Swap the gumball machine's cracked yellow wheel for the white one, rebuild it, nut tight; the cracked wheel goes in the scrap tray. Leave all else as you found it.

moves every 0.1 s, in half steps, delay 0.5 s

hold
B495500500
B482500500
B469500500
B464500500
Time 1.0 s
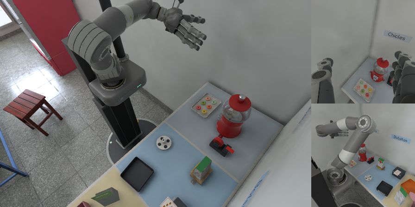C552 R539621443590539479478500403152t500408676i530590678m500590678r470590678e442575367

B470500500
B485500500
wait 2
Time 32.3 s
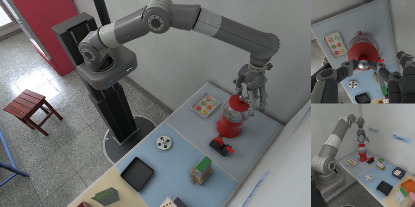C552 R586676386500600500556500417023t500476675i530595676m500522677r470596676e494582410

R500498500500398500500
R500498500500398500500
R500498500500398500500
R500498500500400500500
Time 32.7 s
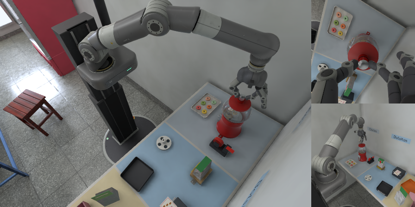C552 R586676386500600500598500480023t500476675i530594676m500522677r470595676e492583407

R500498500500400500500
R500498500501402502500
R500498500500402500500
R500498500500404500500
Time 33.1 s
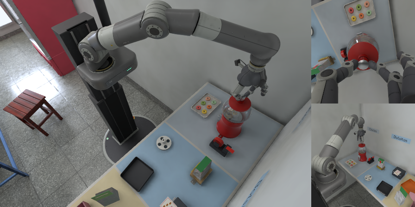C552 R586676385500600500584500555023t500476675i530594676m500523677r470595676e492584404

R500498500500404500500
R500498500500404500500e495510478
R498500501500404500500e492520462
R500498500501432502500
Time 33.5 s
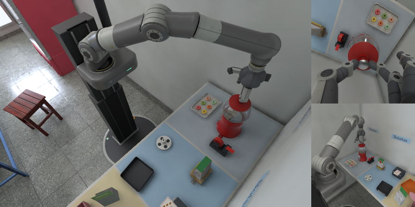C552 R586676385500600500523500597023t500476675i530594676m500523677r470595676e491585401

R500498500501472502500
hold
hold
Rt500514495m500477491
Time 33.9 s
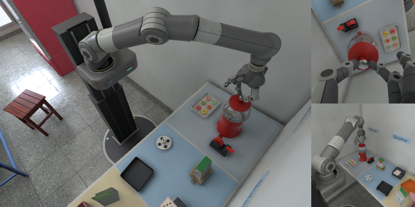C552 R586676386500600499451501587023t500476675i530594676m500523677r470595676e490587396

Rt500503499m500494498
Rt500499500m500501500
Rt500498500m500502500
Rt500497500m500503500
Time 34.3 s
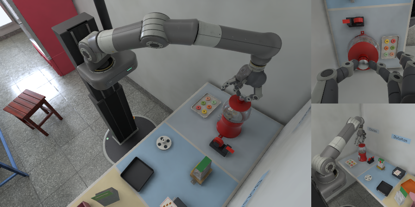C552 R586675385499600500441500580023t500476675i530594676m500523677r470595676e490588395

Rt500496500m500503500
hold
Ri500507497r500507497
R499500498t500498500i500518490m500501500r500517491
Ri500520489m500501500r500519489
R500500500500512500500t500498501i500518488m500501500r500516489
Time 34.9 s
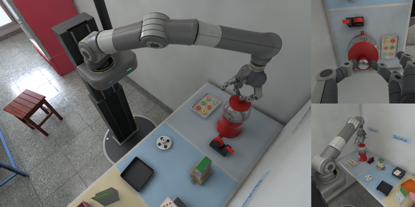C552 R586675386499600500441500581030t500473675i530594676m500526678r470595676e490588395

R498500501500550500500i500514490m500501500r500514490e501486517
R500500500500582500500i500509492r500511491
R500498500499594498500i500506495
R499500498500598500500i500503497
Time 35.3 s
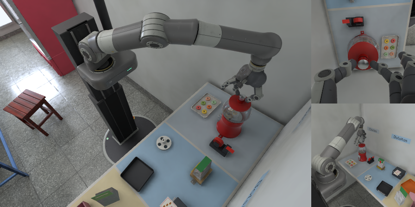C552 R586675385499600500441500581035t500470675i530605671m500528678r470605671e490588395

R499498498500598500500r500502498
R500500500500598500500
R501500502500596500500
R500498500500598500500
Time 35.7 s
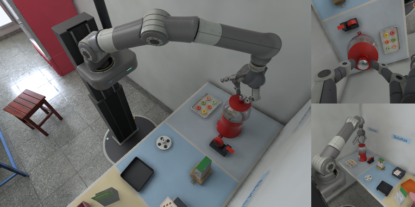C552 R586675386499600500481500598038t500468676i530622659m500529678r470622659e491586399

R499498498499600498500
R497498500499600498500
R498500501500602500500
R500500500500602500500
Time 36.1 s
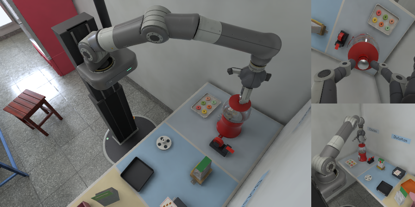C552 R586676386499600500553500585038t500468676i530624657m500529678r470624657e492585401

R500500500500600500500
R499500498500600500500
R498500501500602500500
R500498500500602500500
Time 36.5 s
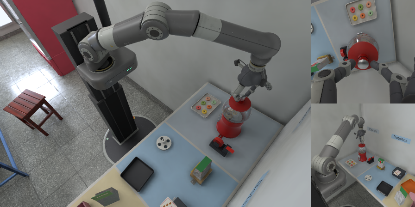C552 R586675385500600500597500524038t500468676i530624657m500529678r470625657e492584404

R500500500500600500500
R499500498499600498500
R500500500499600498500
R500498500500602500500
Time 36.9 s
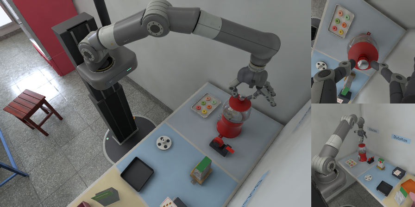C552 R586675385500600500586500448038t500468676i530624657m500529678r470625657e493583408

R500500500500602500500
R500500500500600500500
R498500501500600500500
R499500498500602500500
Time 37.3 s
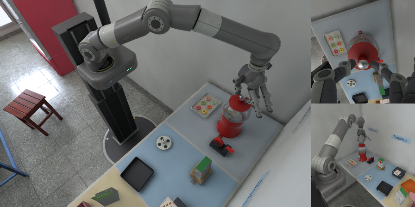C552 R586675385500600500524500403038t500468676i530624657m500529678r470625657e494582412

R500500500500604500500
R500500500500606500500
R500500500500606500500
R500500500498582501500
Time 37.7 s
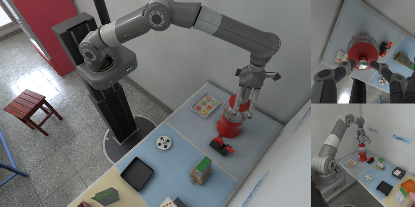C552 R586675386500600500449500414038t500468676i530624657m500529678r470625657e495582416

R500500500498538501500
R500500500
hold
hold
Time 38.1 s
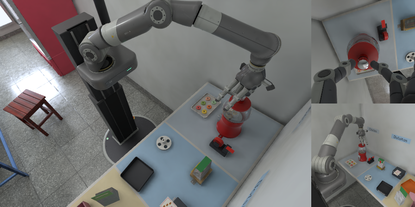C552 R586675385500600500402500478038t500468676i530624657m500529678r470625657e497583421

Rt500506500m500495500
hold
Rt500506500m500495500
Rt500505500m500495500
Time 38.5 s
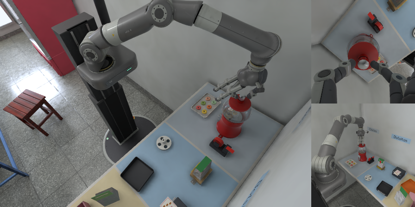C552 R586675386500600500400500505038t500468676i530624657m500529678r470625657e497584422

Rt500505498i500499501m500493498r500499501
Rt500513495i500495504m500480492r500496504
Rt500521491i500493506m500469486r500493506
Rt500519492i500492506r500492506
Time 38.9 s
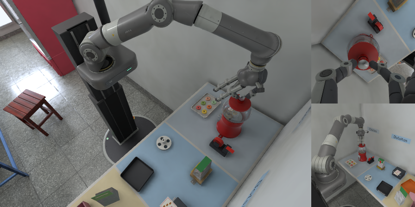C552 R586675386499600500400500505028t500474676i530624657m500525678r470625657e497584422

R499498498500476500500t500520492i500492506r500492506
R499498498500432500500i500492506m500470487r500492506
R499498498502404499500i500492505r500492505
R499498498502394499500i500492505r500492505
R499498498500394500500i500492505r500492505
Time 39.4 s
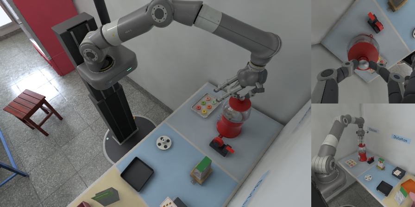C552 R586676386499600500400499504023t500476675i530618662m500523677r470618662e497584422

R499498498499396498500i500492505r500492505
R500498500500398500500i500492504r500492505
R499498498500400500500i500491504r500491504
R499498498500400500500
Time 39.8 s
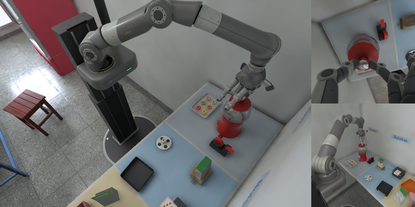C552 R586676386500600500418500443023t500476675i530608669m500522677r470609669e496583418

R499498498500398500500
R500498500500398500500
R499498498502400499500
R500498500502400499500
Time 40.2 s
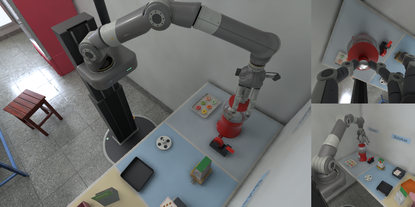C552 R586676386500600500482500402023t500476675i530599674m500522677r470599674e495582415

R502498499500398500500
R502496499500398500500t500519493i500499501r500499501
R500494500500400500500
R500492500500426500500
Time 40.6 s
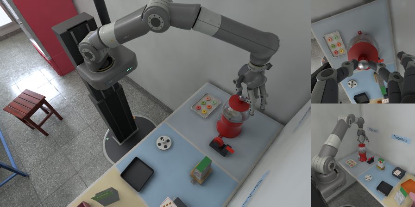C552 R586675386501600500557500418023t500476675i530595675m500522677r470595675e493582411

R500496500500468500500
hold
hold
R500496500e500504494
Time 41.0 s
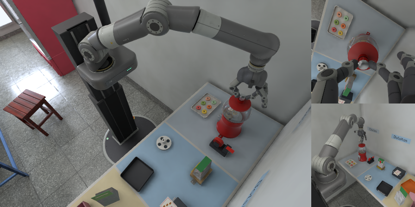C552 R586675386501600500598499481023t500476675i530595676m500522677r470595676e492582407

R500480500500502500500e496498495
R494464500500506500500
R474454509500516500500
R447458518501524502500
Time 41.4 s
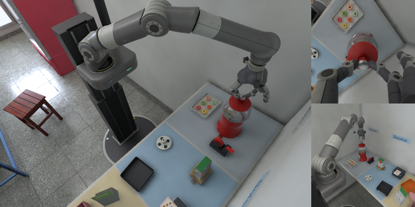C552 R586675385501600500600499496023t500476675i530594676m500522677r470594676e492582406

R426478524500524500500
R414502526500522500500
R408516531501520502500
R398528534501518502500
